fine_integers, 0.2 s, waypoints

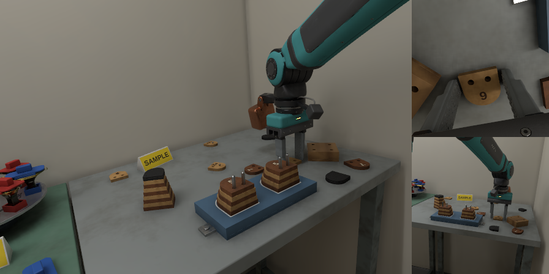R 654 84 15, 0 0 -100, -42 91 0, 52. Camera 93 328 263, 96 -7 -28, -10 -99 -11
65363,8355,1533,-6763,30637,-34,5184

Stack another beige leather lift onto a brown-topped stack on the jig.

65301,8358,1217,-6761,30636,-39,3284
